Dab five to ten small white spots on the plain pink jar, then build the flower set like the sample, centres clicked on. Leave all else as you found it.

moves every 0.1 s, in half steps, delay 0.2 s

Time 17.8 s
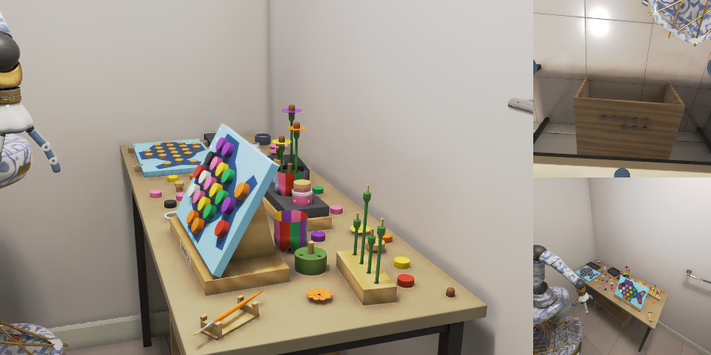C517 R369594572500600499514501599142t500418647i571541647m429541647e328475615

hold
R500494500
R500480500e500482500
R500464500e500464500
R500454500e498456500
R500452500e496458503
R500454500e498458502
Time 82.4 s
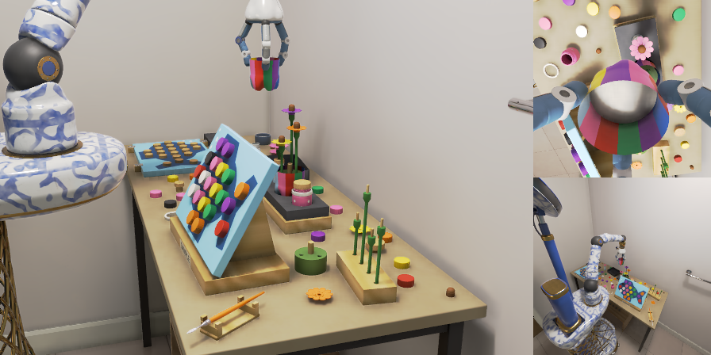C517 R501543623500600501590501457065t500460647i536521647m465520647e422471606

R500498500 B501537500
B501542500
B501546500
B500548500
B500549500
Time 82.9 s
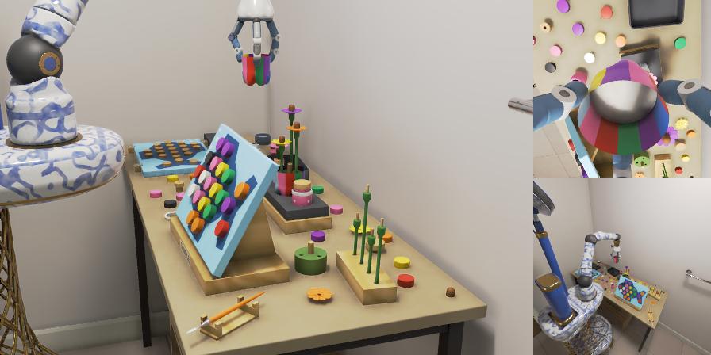C517 R496543640500600501590500457065t500460647i536521647m465520647e417471621

Ri488493497m510493498 B500550500
B501550500
B501547500
B501545500
B500540500
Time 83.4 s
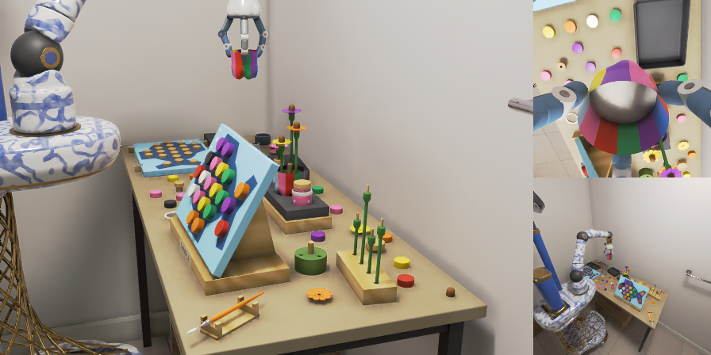C517 R488543666500600501590500457065t500460647i535521647m464520647e409471646

B500535499
B500529500
B500522500
B500515500
B500507500
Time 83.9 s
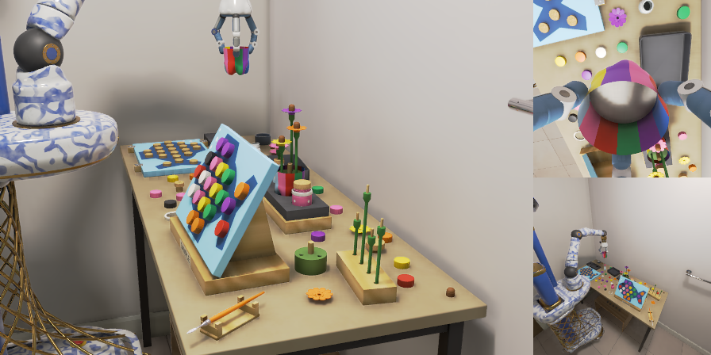C517 R482543686500600501590500457065t500460647i535521647m464520647e402471668

hold
hold
hold
hold
R495500523
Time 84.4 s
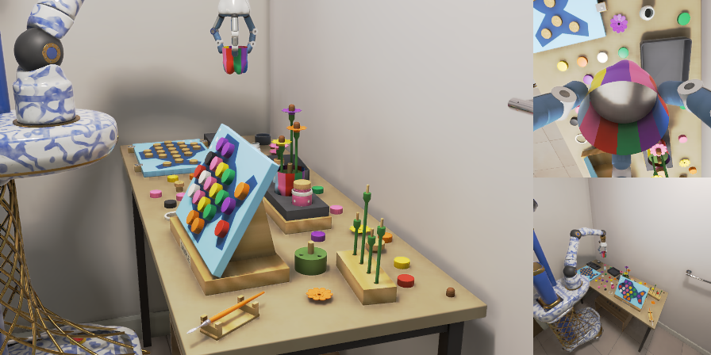C517 R481543687500600501590500457065t500460647i535521647m464520647e402471670

R491500550
R484500577
R481500594
R480500602
R480500604
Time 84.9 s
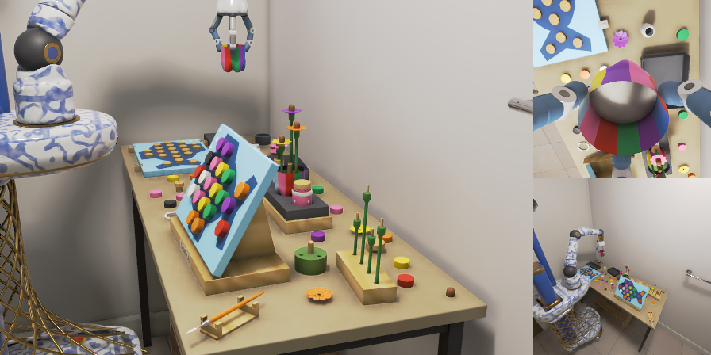C517 R478543703500600501590500457065t500460647i535521647m464520647e401474675

R478500604i489491497m511494497
R480498602500500500500
R480498602
R481506599
R482526591
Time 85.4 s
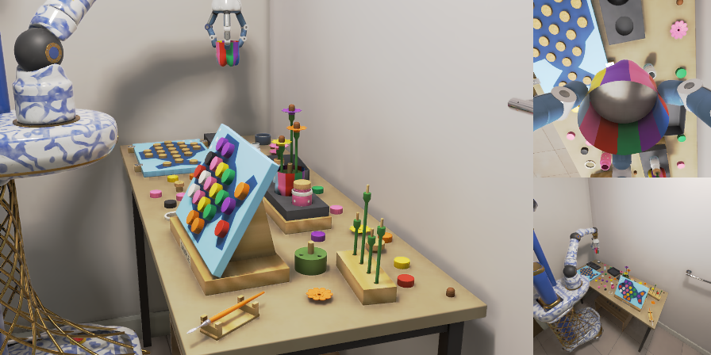C517 R473542728500600500590500457065t500460647i536520647m465520647e403482685

R483550581
R488572562
R492588544
R496596529
R497600521e491534525
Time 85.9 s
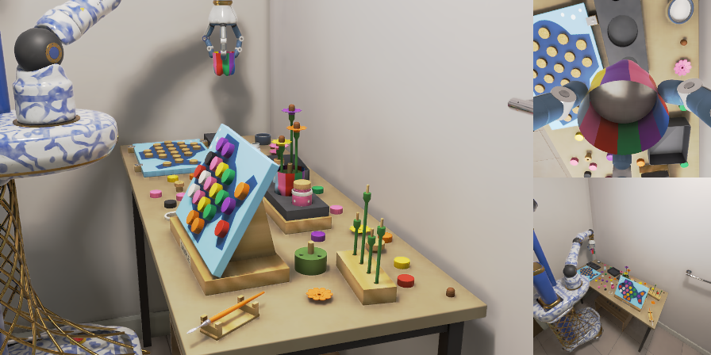C517 R469558751500600500590500457065t500460647i536520647m465520646e408500696

R498602512
R497602508
R499602504
R501596504
R500578502
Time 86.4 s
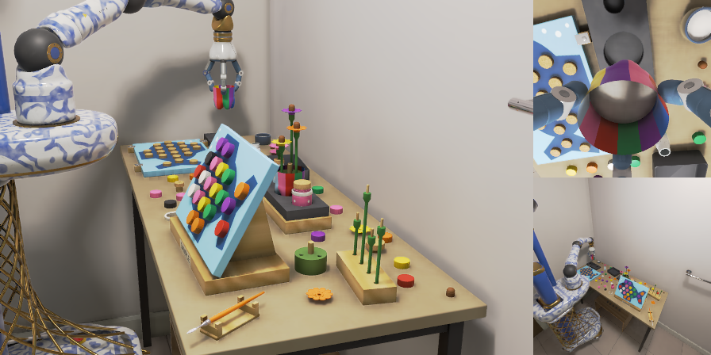C517 R468583754500600500590500457065t500460647i536520647m465520646e407508701

R500556500
R498526500i488493497
R500506500
hold
hold
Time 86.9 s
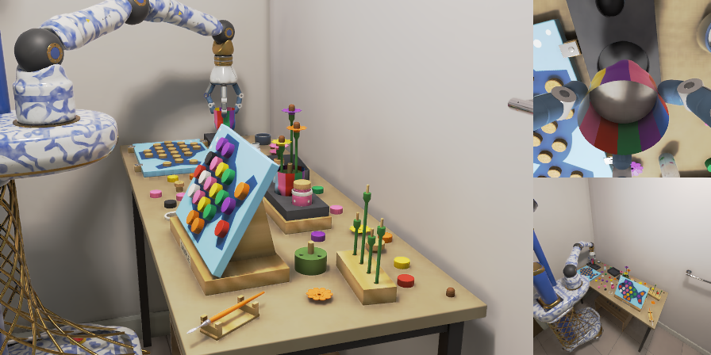C517 R468599755500600501590500457065t500460647i535521647m465520646e408515703

hold
hold
R499518504
R499536510500502502500
R499536510
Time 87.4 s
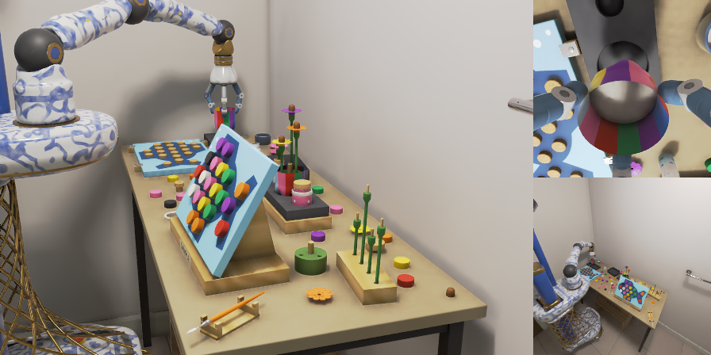C517 R468599755500600501590500457065t500460647i535521647m465520646e408515703

R501526506502500500500
R499520504
R498518502
R500518500
R500518500
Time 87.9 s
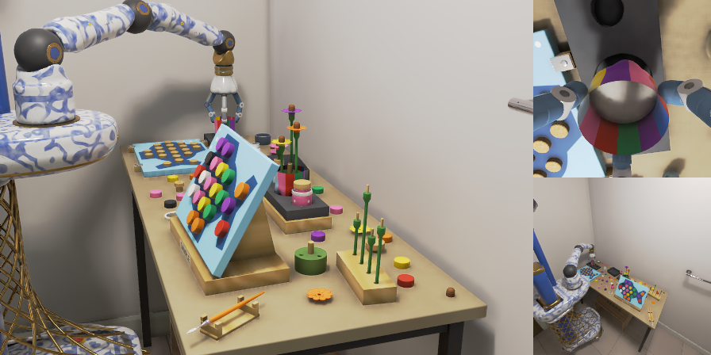C517 R468608757499600501590501457065t500460647i535521647m465520646e410522704

R500518500
R500518500
hold
hold
hold
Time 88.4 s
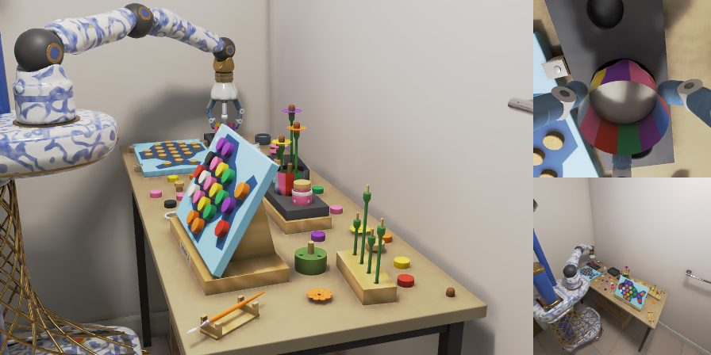C517 R468613757499600501590501457065t500460647i535521646m465520646e411525704

R500500500t500507499i491494498m507495499
Rt500502500i497498500m502498500
Rt500499500i501500500m500501500
Rt500499500i501501500m499501500
Rt500498500i502501500m499501500
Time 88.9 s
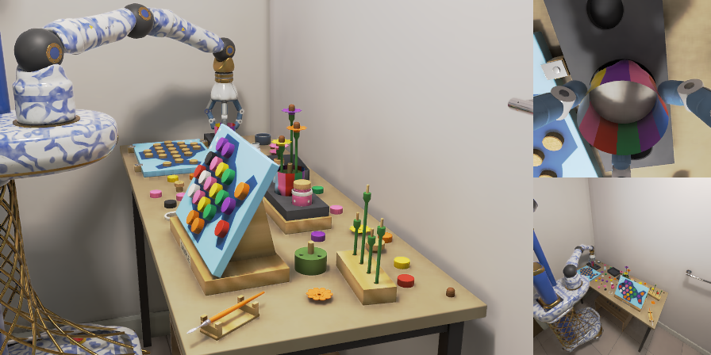C517 R468613757500600502590501457067t500459647i536521647m464520647e411525704

Rt500498500i502501500m498501500
Rt500495500i504502500m496502500
Ri503502500m497502500
Rt500497500i502501500
hold
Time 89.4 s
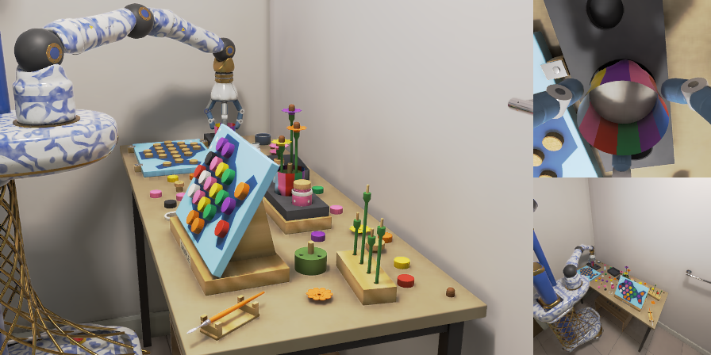C517 R468613757500600502590501457074t500455647i539523647m461522647e411525704

hold
hold
R500476500
R499452494t500503500i498498500m503499500
R499444466t500509500i493496500m507496500
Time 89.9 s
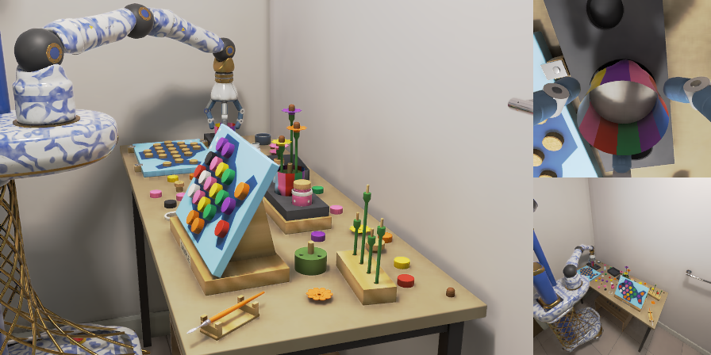C517 R468611757500600502590501457077t500453647i540523647m460523647e410524704

R499448436t500512500i490494500m511494500e475416491
R498466411t500502500i498499500m502499500
R498486395498498500500t500505499i493496499m507496499
R499498389i498499500m502499500
R499500389t500506500i495498500m504498500
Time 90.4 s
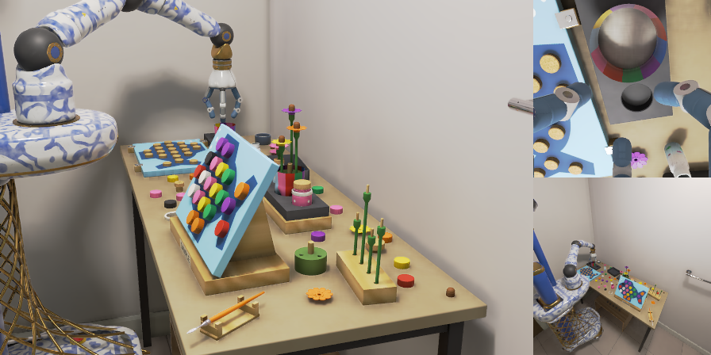C517 R468601742500600502590501457061t500462647i534519647m467519647e405507702

R499502389t500502500i497499500m503499500
R499502387t500505499i493496498m507496498
R499502389t500501500i498499500m502499500
R499502389498498500500i501500500m499500500
R501502389i502501501
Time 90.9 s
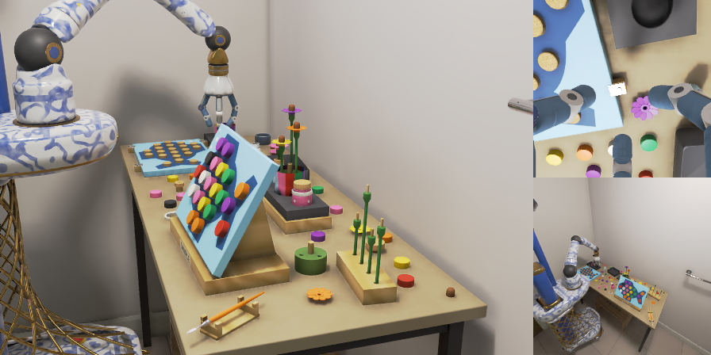C517 R467601709500600502591501458046t500468646i526515646m474515646e406488689

R499502391
R499502391e515478462
R499502391
R499502389
R499502391498498500500
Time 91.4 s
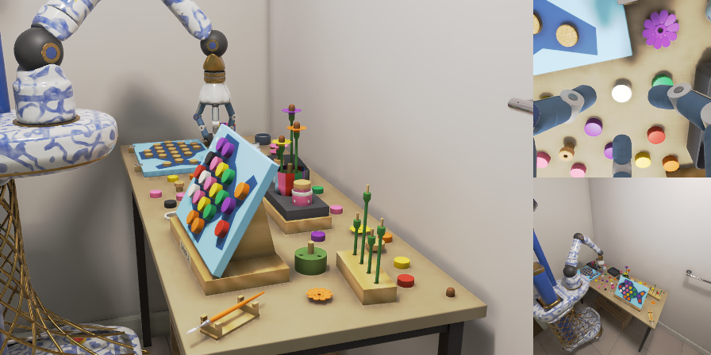C517 R467602681500600501591501458050t500467647i528516647m471516646e409481679

R499502391
R499502391
R499502391
R501502391
R499502391
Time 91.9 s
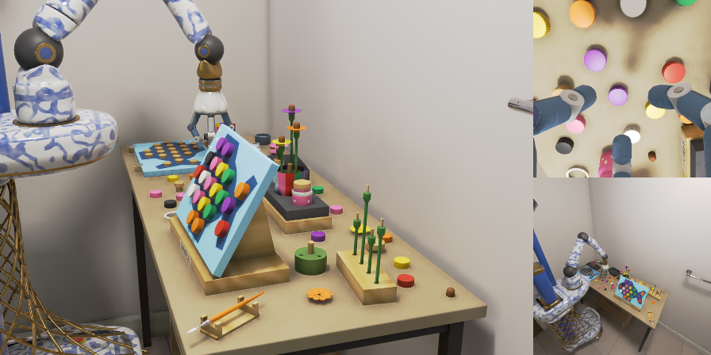C517 R466602651500600501591501459050t500467647i528516647m471516646e416477665

R499502389
R499502391500498498500
R500502397e519508449
R500502415e517510463
R500502441498500500500e512508472
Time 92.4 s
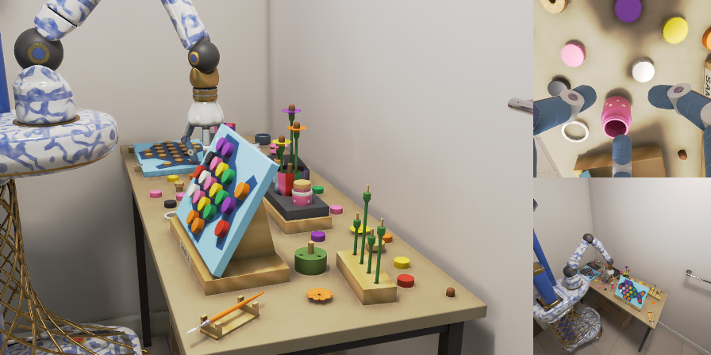C517 R466603621500600501592500460050t500467647i528516647m471516646e422476648

R498500470
hold
R500500500
hold
R500502500
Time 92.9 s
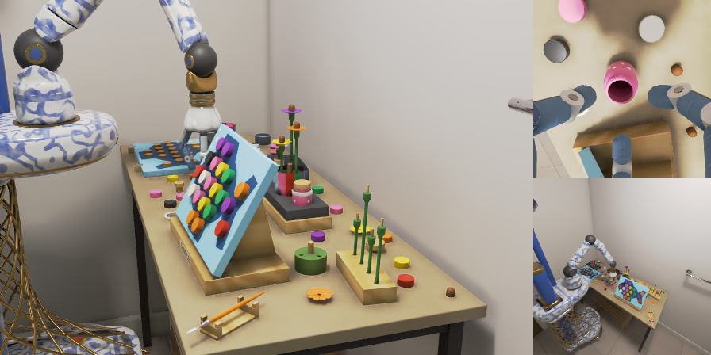C517 R466603610500600500592500460050t500467647i528516647m471516646e425478641

R500518498
R497536494
R499546492
R497548494
R497540496
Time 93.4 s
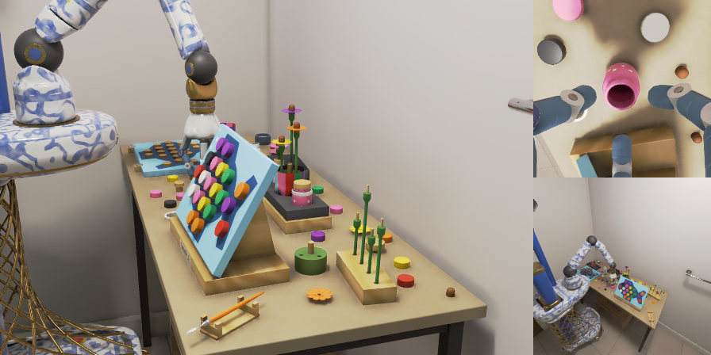C517 R465609609500600500592500460050t500467647i528516647m471516646e427480640

R500532498
R500518500
hold
hold
Rt500503500i498499500m502499500
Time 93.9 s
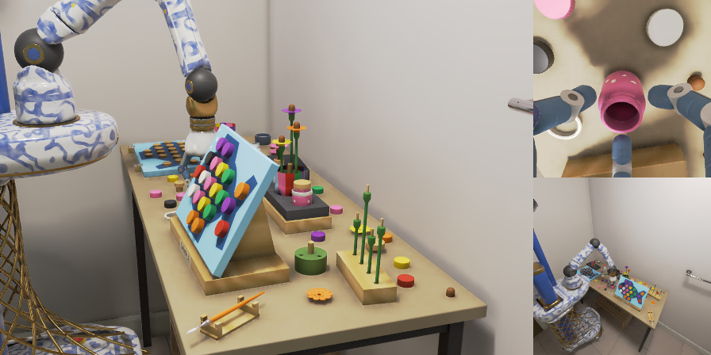C517 R465618609500600500592500460050t500467647i528516647m471516646e432486637

Rt500505500i496497500m504498500
Rt500505500
Rt500505500i496497500m504498500
Rt500505500i496498500m504498500
Rt500505500i496498500
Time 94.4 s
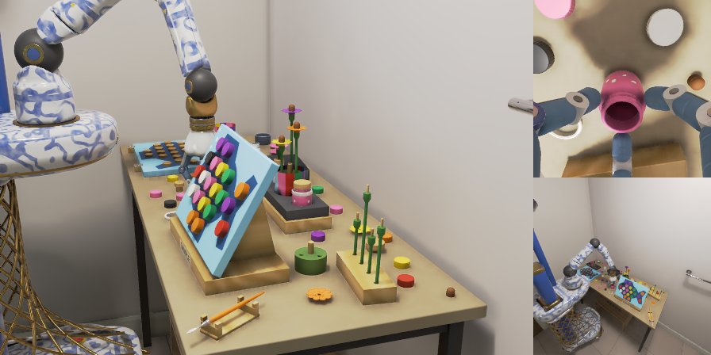C517 R465617608500600500592500460042t500472647i525514647m475515646e432486637

Rt500505500i496498500m504498500
Rt500505500i496498500m504498500
Rt500500499i499500500
Rt500502499i498499499m501499500
Rt500507497i492495496m506496497
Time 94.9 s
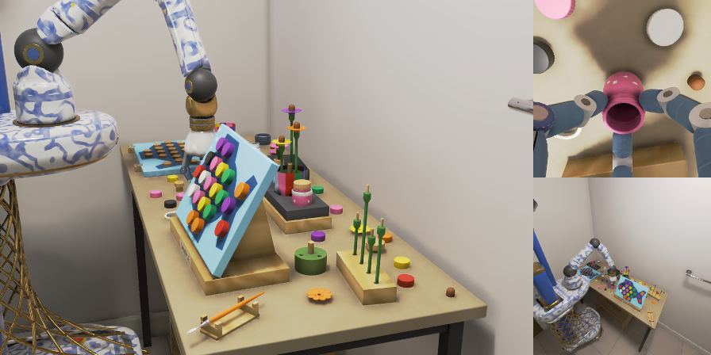C517 R465617609500600500592500460032t500478647i521513647m479513647e432486637

Rt500512496i486491493m512493494
Rt500514495i483489492m516491492
hold
Rt500509496i489493495m511494495
hold
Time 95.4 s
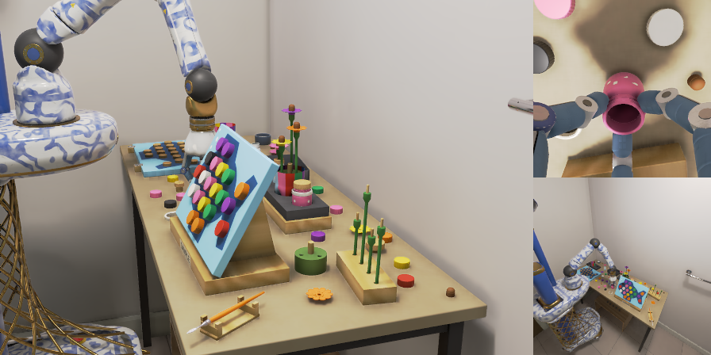C517 R465617609500600500592500460029t500479646i520511646m480512646e432486637

hold
R499474506
R500452518
R503450552
R506460586i488493495m511493495
